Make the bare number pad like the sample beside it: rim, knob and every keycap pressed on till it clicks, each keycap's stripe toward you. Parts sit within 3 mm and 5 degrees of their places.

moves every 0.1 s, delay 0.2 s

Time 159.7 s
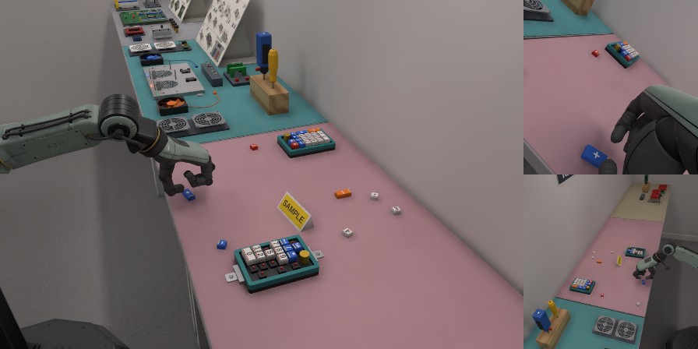C533 R453646458503600501585497553013t522534628i523580630m508552590r486548580e343600428

R498510504t500502499i500498499m500500499r500500499
R499511502t500500501i500499500m500501500r500500499
R499508501t500502500i500498500r500500499
R499505500t501500500i500498500m500500499
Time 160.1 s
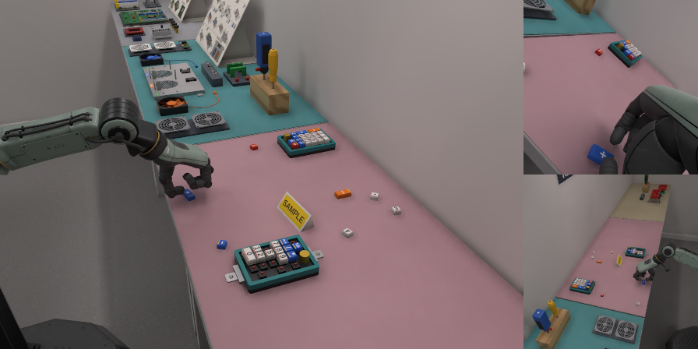C533 R452650459503600501585497553009t522536628i523577630m508552589r487548580e342600428

Rt500500499i500499500m500499500r500500501
Rt500499500
Rt500502499i501498499m500500499r500500499
Rt500501500i500499500m500501500r501500500
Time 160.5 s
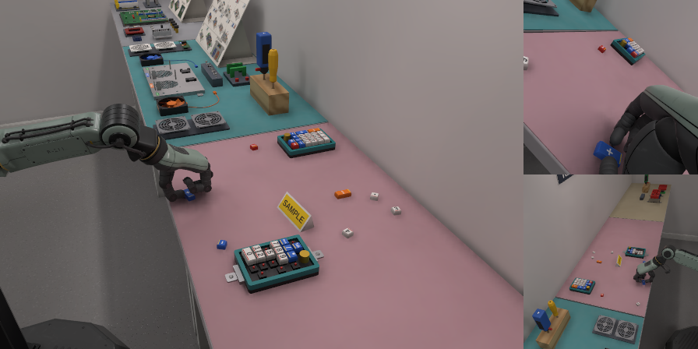C533 R452652460503600501585497553007t523537628i524575630m508552589r487548579e342600428

Rr500500499
Rm500500501r500500501
Rt499504501i500496501
hold
Rt500504500i501495500
Rt501503500i501494500
Rt501500499i501497498
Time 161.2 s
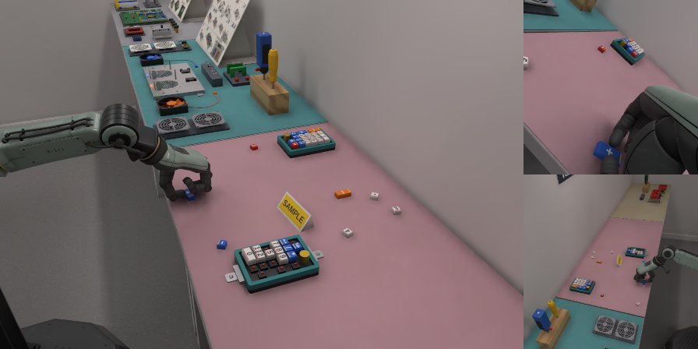C533 R452652460503600501585497553003t522540629i524572631m508552589r487548580e342600428

Rt501502498i501496497m500500498r500500497
R500501500t501505497i501494496m500500496r500500496
Ri500495497
R500499500t500507497i500494497m500500496r500500496
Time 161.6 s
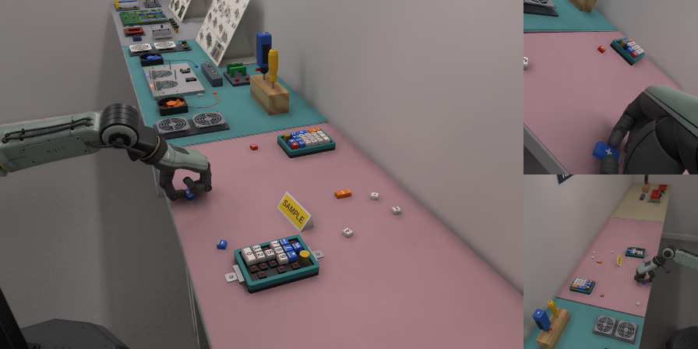C533 R452652460503600501585497553003t522539629i525570631m508552588r487549578e342600428

R500495500m500500496
R501490499500501501500m500500496r500500497
R507480491500507501500m500500496r500501497
R515473482500515501500
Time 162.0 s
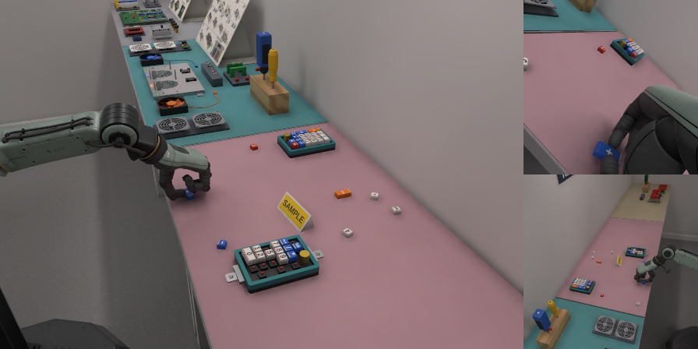C533 R452650459503600501585497553003t522539629i524570631m508553583r487549574e342600428

R524477472499524502500m500500496r500501497
R531485464499530502500
R535492458499534503500m500501497r500501497
R537497455499537503500
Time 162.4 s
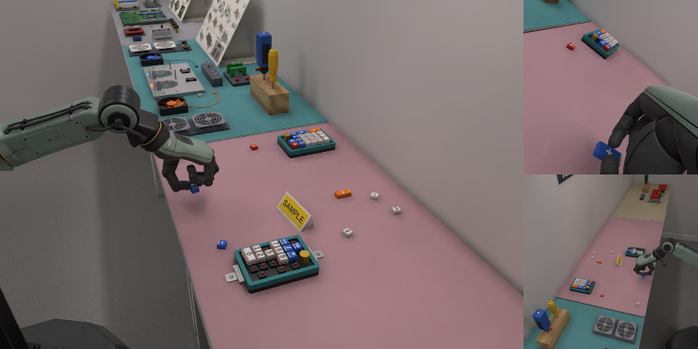C533 R460640450501600501596499527003t522539629i524570631m508553579r487550570e349600429

R537500454499538503500
R537500454500538503500t501507497m500501499r500501499
R538500454500538502500
R537500453500537502500
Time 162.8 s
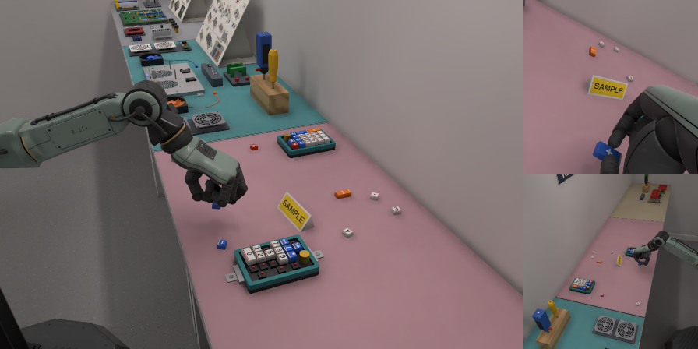C533 R475639430496600502596505472004t522539629i524570631m508554577r487551568e366598429

R536500454500537502500
R535500456500536502500
R531503460501532502500
R527507466501527501500
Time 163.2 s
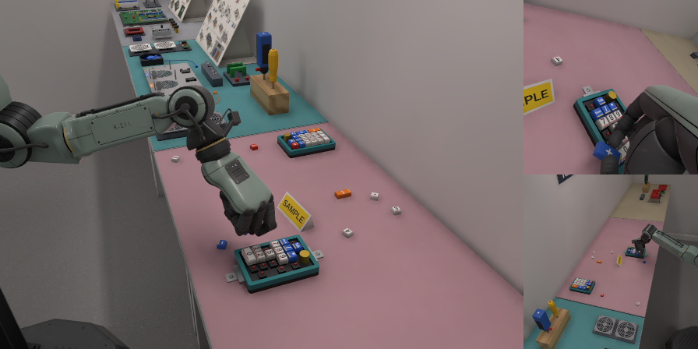C533 R491639409495600507565509424004t522539629i524570631m508554576r487551568e389590427

R520508474500521500500
R513508482500515500500
R507505491500508500500
hold
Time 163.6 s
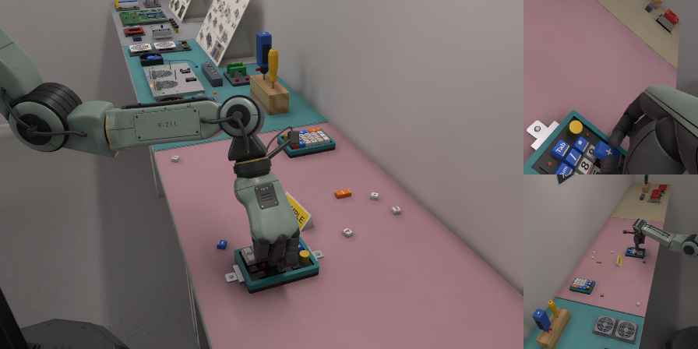C533 R502642395497599511532512406004t522539629i524570631m508554576r487551568e405581423

hold
R500503501500501500500
R500507501500502500500
R500508501
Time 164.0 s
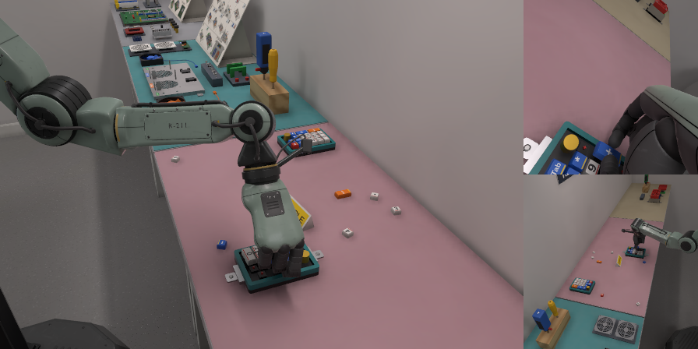C533 R503643394497599511528512405004t522539629i524570631m508554576r487551568e406580423

R500507500
hold
hold
hold
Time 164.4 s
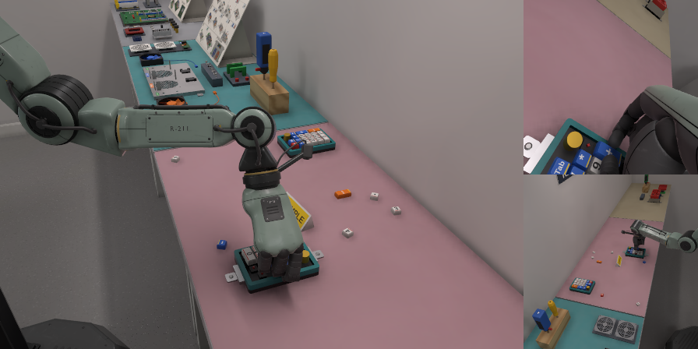C533 R503646394497599511526512404004t522539629i524570631m508554576r487551568e407579423

hold
R500502500t501504499i501497499
Rt501500500i500500501
Rt500499500i500501500
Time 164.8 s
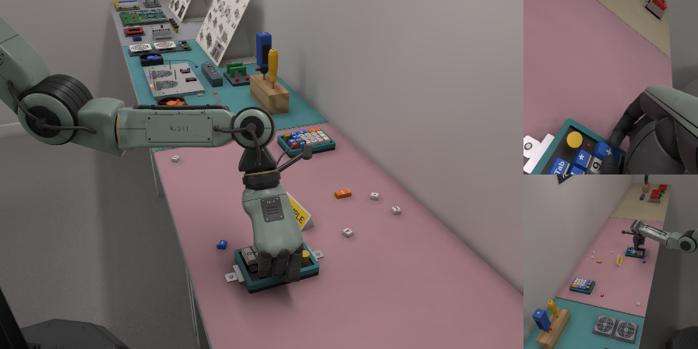C533 R503646394497599511526512404004t522539629i524570631m508554576r487551568e407579423

hold
R500501500t500498500i500502499
R499499500t500498501
R499496501497500499500t500494501i499505500m500500501r500500501
